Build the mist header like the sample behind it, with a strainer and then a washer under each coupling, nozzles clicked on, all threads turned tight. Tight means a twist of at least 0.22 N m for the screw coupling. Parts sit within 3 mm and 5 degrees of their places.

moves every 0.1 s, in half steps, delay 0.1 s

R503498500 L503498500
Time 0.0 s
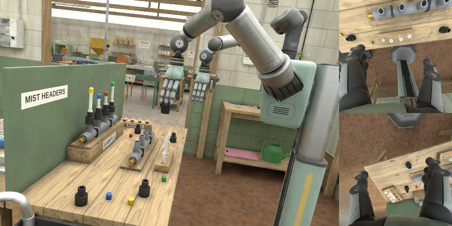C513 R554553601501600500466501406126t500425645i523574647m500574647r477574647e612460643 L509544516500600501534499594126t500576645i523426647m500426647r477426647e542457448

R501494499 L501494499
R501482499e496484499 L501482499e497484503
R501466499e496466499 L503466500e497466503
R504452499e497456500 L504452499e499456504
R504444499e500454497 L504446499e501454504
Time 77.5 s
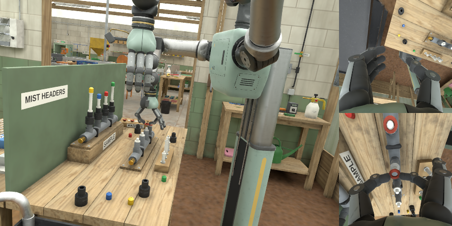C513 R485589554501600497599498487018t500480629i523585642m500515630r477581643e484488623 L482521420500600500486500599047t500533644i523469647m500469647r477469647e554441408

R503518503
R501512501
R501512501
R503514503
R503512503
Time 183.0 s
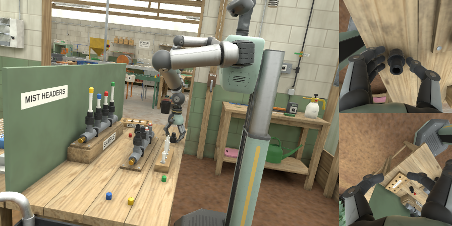C513 R513550699500600500570500428047t500467629i523603629m500531630r477603629e578466728 L521614591500600500408500539048t500534644i523469647m500468647r477468646e496506532

Lt500499500i500502500m500502500r500501500
L501498499500498500500t500495500i500506500m500505500r500505500
L501500499500496500500t500492500i500509500m500508500r500508500
L501500499500496500500t500490500i500505500m500505500r500510500
L501498499500496500500t500496500i500505500m500505500r500505500
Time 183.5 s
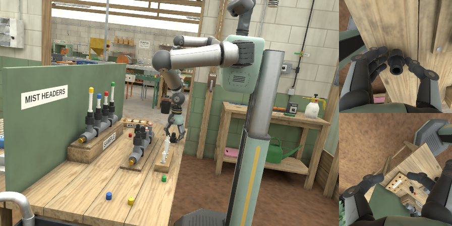C513 R513550699500600500570500428047t500467629i523603629m500531630r477603629e578466728 L520614591500600500407500537036t500528645i523476647m500474647r477475646e496506532

Lt500501500i500504500m500501500r500504500
L501498499500496500500t500488496i500507498m500508498r500505498
L500496497500492500500t500474489i500513495m500515495r500512496
L499476496500474500500t500464482i500518493m500521493r500517494
L496454496500450500500t500469484m500524491r500513495
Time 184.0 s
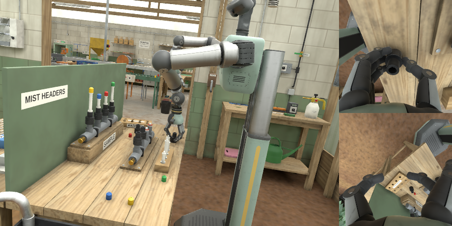C513 R513550699500600500570500428047t500467629i523603629m500531630r477603629e578466728 L520612591501600500404501527031t500520642i523484644m500471647r477487643e496505531

L487440490500428500500t500473487i500515495m500530490r500509497e495472474
L479436484500414497500t500476489i500514495m500530490r500506498e495460469
L468434481500406497500t500478491i500513496m500528491r500504499e493442465
L462438478500406497500t500479491i500511496m500527491r500503499e497450463
L456442476499406499500t500480492i500510497m500526492r500502500e499448459
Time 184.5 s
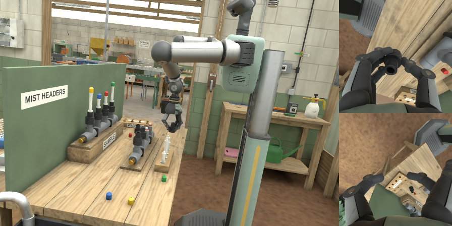C513 R513550699500600500570500428047t500467629i523603629m500531630r477603629e578466728 L513595587502600502413502450030t500520643i523484645m500472647r477489643e495494521

L455446474500406497500t500482493i500509497m500524492r500501500e502448459
Re496494499 L452448474501406499500t500484494i500508497m500523493e506462455
L449452474500406500500t500485495i500507498r500499500e506472455
L448458470500404500500t500486495i500506498m500522494e509462466
L447458471501406499500m500521494e510462465
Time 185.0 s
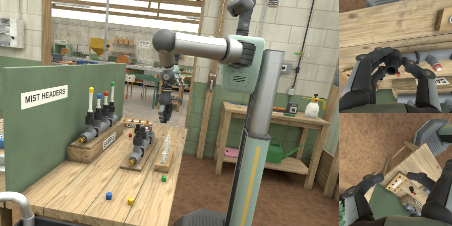C513 R513550698500600500570500428047t500467629i523603629m500531630r477603629e578466728 L499582580500600504485504401031t500521643i523485645m500472647r477488643e496482510

L449466471501408499500t500487496i500505499m500520495r500498501e510482468
L451472473500406500500t500488496e509472477
L458482477501406501500i500504499m500519495e507478485
L468492481501416501500t500489496m500516495e504498487
L483498489501448501500t500490497i500502499m500513496r500499500
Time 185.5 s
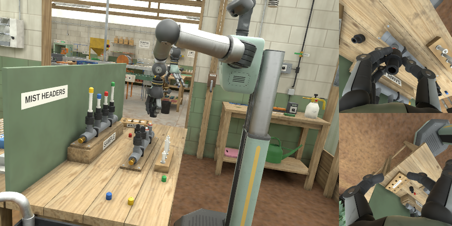C513 R513550699500600500570500428047t500467629i523603629m500531630r477603629e578466728 L487576574497600504564505424031t500522644i523485645m500473647r477487644e499477503

L494498494500482500500t500492497i500501499m500514496r500498500
Lt500492498m500516495
L504500499499500501500
Lt500489497i500503499m500517495r500501500
Lt500487496i500503499
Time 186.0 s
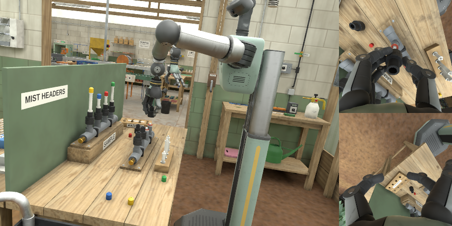C513 R513550699500600500570500428047t500467629i523603629m500531630r477603629e578466728 L486576573496600503571505429032t500523644i523485645m500473647r477485644e499478503

Lt500486495i500504499m500518495r500503499
L500498497r500502500
L500514500t500488496i500503499m500517495r500501500
L500540506499500499500
L500552506497500500500t500489497i500502500m500515496r500499500
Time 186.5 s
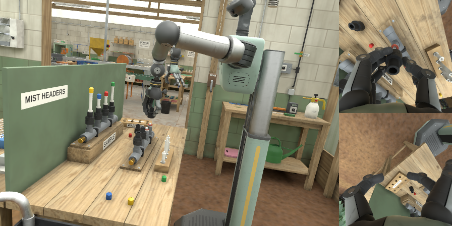C513 R513550698500600500570500428047t500467629i523603629m500531630r477603629e578466728 L486580574497600503570505429031t500522644i523485645m500473647r477487644e498480505

L500542503t500490497
L503524500i500501500
L504516499t500491497
L501512496r500499501
L501510496t500491498
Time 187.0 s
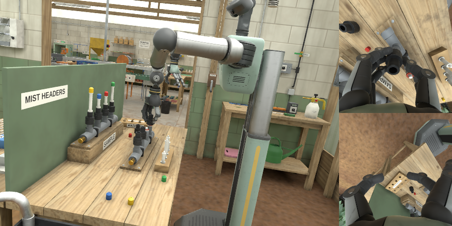C513 R513550699500600500570500428047t500467629i523603629m500531630r477603629e578466728 L486587575496600502570504429032t500523644i523485645m500473647r477486644e497485507

L501512496r500499501
L501514499t500492498
L501510499m500512497r500499500
Lt500493498i500499500m500511498
L501502499t500494498r500498500
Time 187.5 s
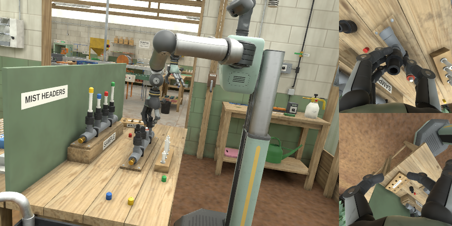C513 R513550699500600500570500428047t500467629i523603629m500531630r477603629e578466728 L485590574496600502570504429032t500523645i523485645m500474647r477485645e497487507

Lm500510497
Lm500512496
L501502499500512500500t500492498i500501500m500514497r500501500e499494504
L501502499500534500500t500488496i500502499m500515496r500503499
L500500497500560500500t500486496i500504499m500516496r500504499
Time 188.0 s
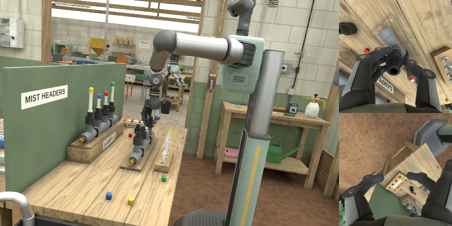C513 R513550699500600500570500428047t500467629i523603629m500531630r477603629e578466728 L485590574496600502562504422032t500524645i523484645m500474647r477484645e497485508

L500502497503586500500i500503499e501486501
L499502499503600500500t500487496r500501500
L499500499501604501500t500488497i500501500m500513497
L499502499501604501500t500490497m500512497r500499500e498478513
L497502500500604500500t500491497r500498500
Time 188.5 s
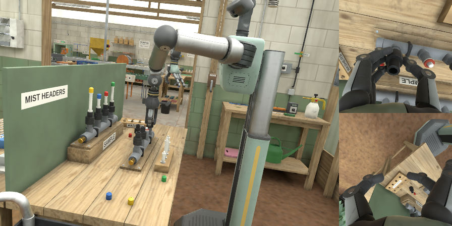C513 R513550698500600500570500428047t500467629i523603629m500531630r477603629e578466728 L485590574499600505479504402032t500523645i523485645m500474647r477486645e497480508

L499502501500606500500t500492498i500501500m500512497
L499502501501604501500m500513497r500498501e498476524
L499502501503604500500m500514496
L499502501500606500500m500515496
L500502503500606500500
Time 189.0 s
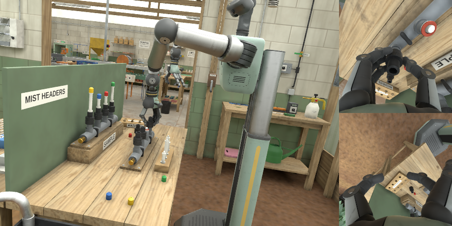C513 R513550699500600500570500428047t500467629i523603629m500531630r477603629e578466728 L484590575503600503407504463032t500523645i523484646m500473647r477484645e496474514

L501502501501604501500m500513497r500501500e497498520
L501502501503606500500
L501502501503604500500e497502514
L503502503501606501500t500493498i500501500m500512497
L504502501501606501500r500499500e498504516
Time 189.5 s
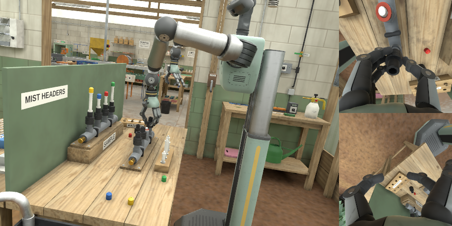C513 R513550698500600500570500428047t500467629i523603629m500531630r477603629e578466728 L484590576504600500417504556032t500523645i523484646m500473647r477485645e496472519

L504502501501604501500t500494499m500511497
L504502501500604500500t500495499e497508511
L504502499500606500500m500513497
L504502499503606500500e499506504
L504502499503606500500
